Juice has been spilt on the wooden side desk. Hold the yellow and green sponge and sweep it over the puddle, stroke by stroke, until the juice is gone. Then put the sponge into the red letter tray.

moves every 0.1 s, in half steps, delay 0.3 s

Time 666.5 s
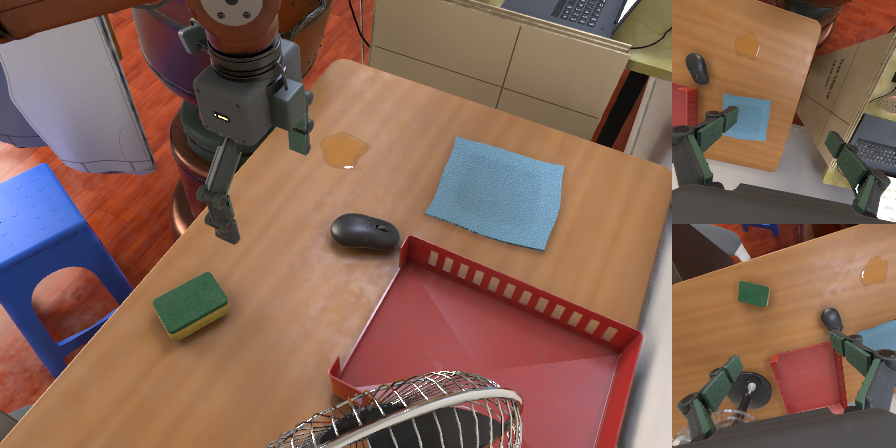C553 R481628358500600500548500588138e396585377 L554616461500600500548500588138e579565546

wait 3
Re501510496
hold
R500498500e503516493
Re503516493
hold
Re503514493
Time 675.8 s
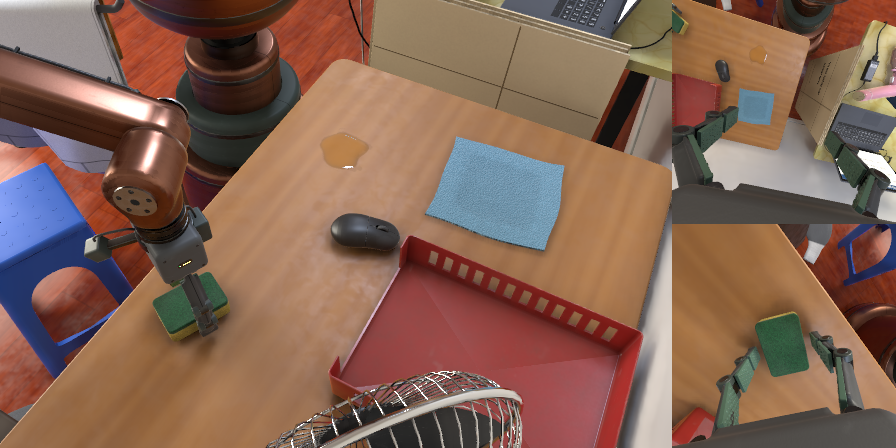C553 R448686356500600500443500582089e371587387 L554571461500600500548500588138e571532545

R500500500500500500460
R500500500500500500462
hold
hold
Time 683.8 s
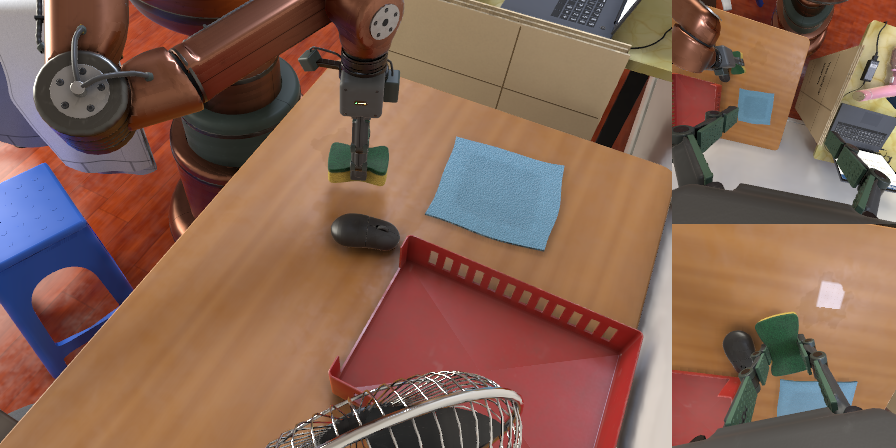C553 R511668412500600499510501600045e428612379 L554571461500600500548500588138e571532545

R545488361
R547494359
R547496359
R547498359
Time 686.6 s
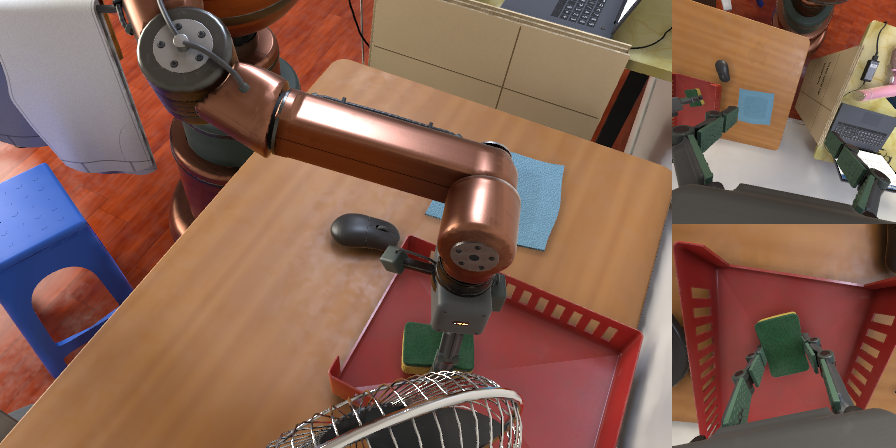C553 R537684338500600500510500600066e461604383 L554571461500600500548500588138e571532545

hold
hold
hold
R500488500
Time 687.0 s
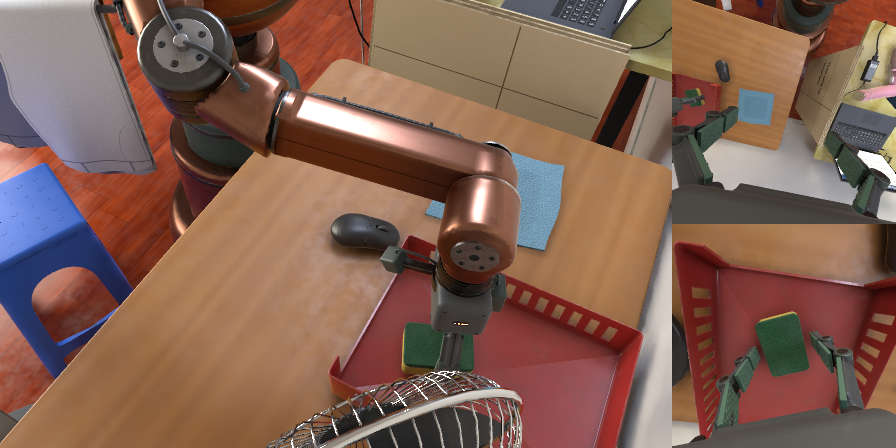C553 R537684337500600500510500600089e461604383 L554571461500600500548500588138e571532545

R500468500
R500436502
R498404502
R492380511
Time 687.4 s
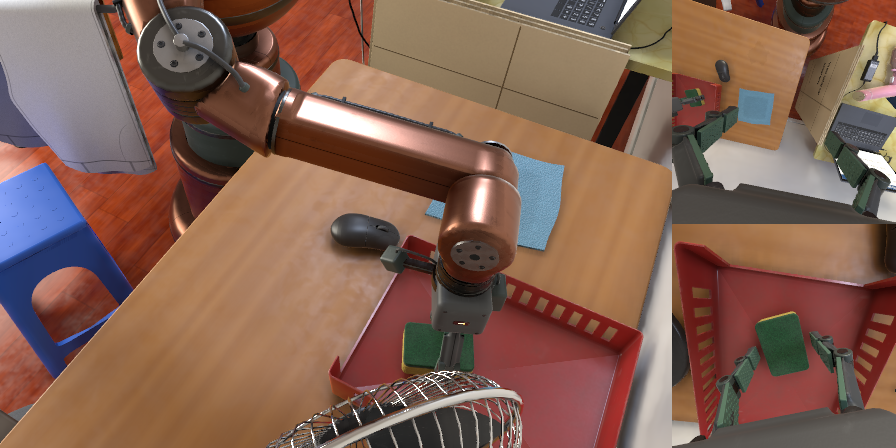C553 R537683338500600500510500600089e460603383 L554571461500600500548500588138e571532545

R480370525
R464378542
R454396554
R454420554
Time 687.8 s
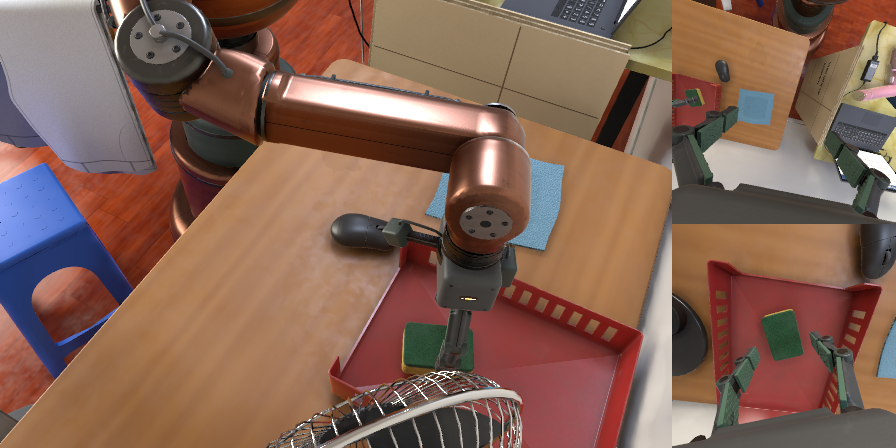C553 R536666339500600499510501600089e455598378 L554571461500600500548500588138e571532545

R461444547
R473464533
R483482521
hold
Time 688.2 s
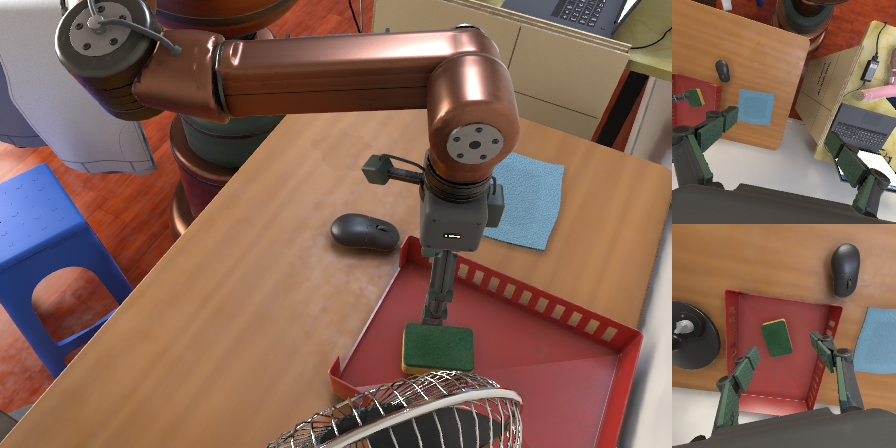C553 R529651347501600499510501600089e444594374 L553571461500600500548500588138e571532545

hold
hold
hold
hold
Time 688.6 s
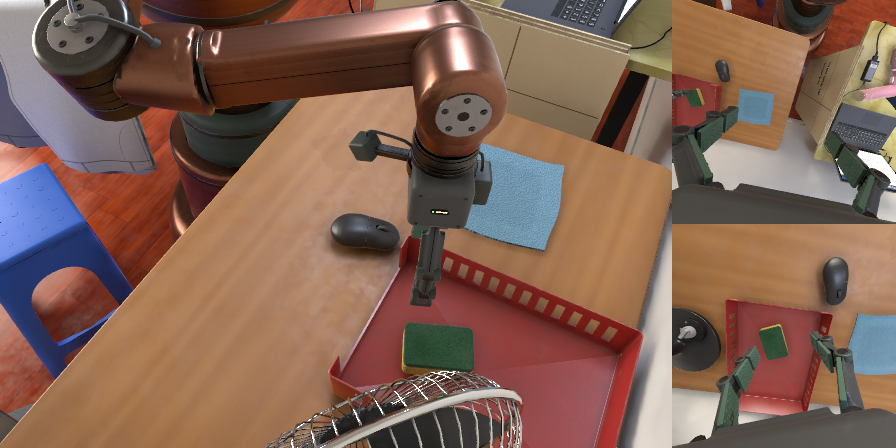C553 R527649349500600499510501600089e441593373 L554571461500600500548500588138e571532545

hold
hold
hold
R500498500
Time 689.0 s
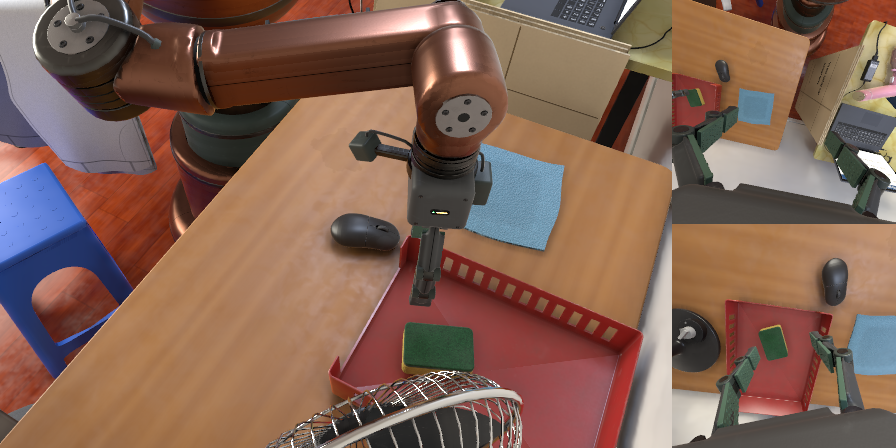C553 R527649349500600500510500600089e441593374 L554571461500600500548500588138e571532545

hold
hold
hold
hold
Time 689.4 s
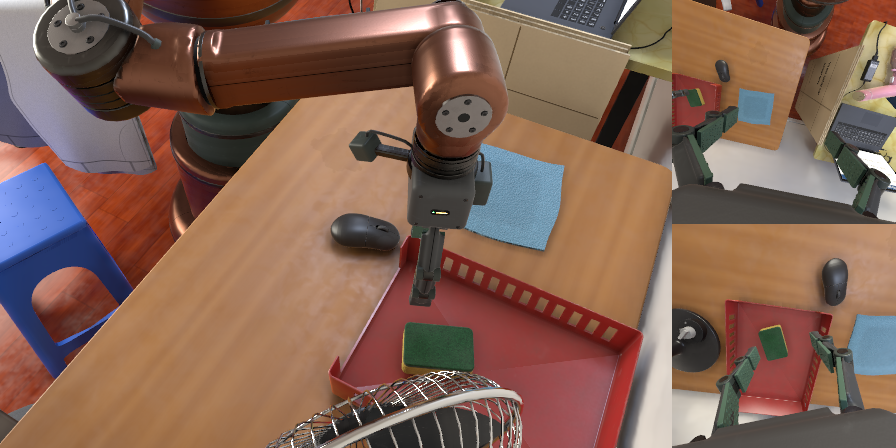C553 R527649349500600500510500600089e441593374 L554571461500600500548500588138e571532545

hold
hold
hold
hold
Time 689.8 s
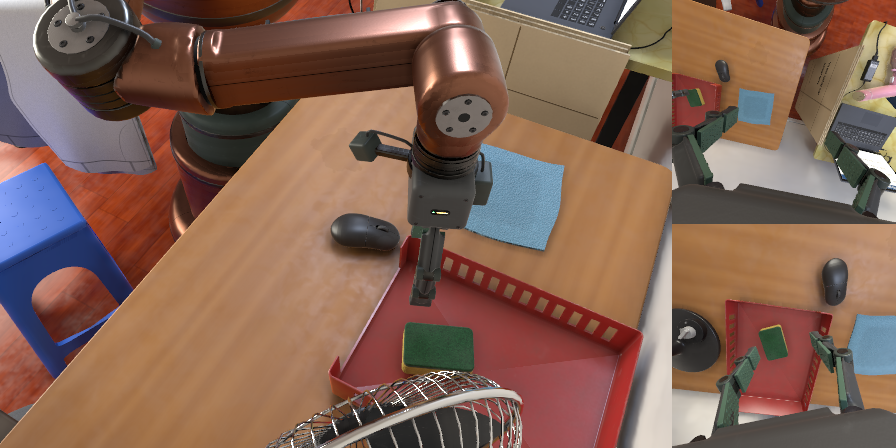C553 R527649349500600500510500600089e441593374 L554571461500600500548500588138e571532545

hold
hold
hold
hold
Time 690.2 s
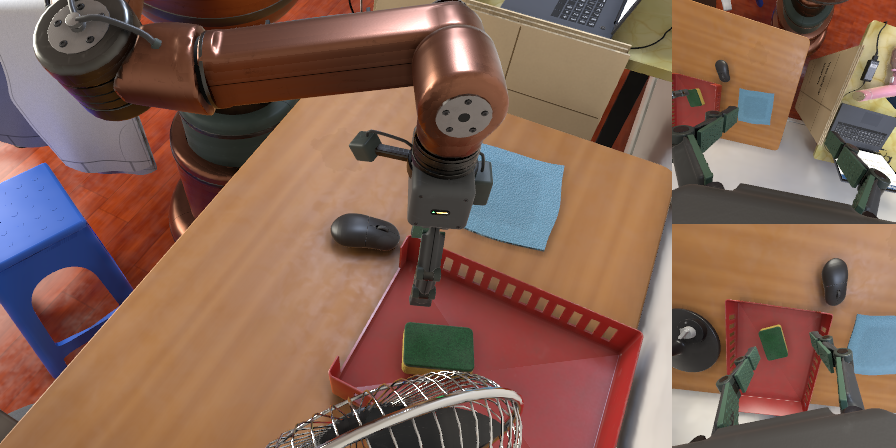C553 R527649349500600500510500600089e441593374 L554571461500600500548500588138e571532545

done
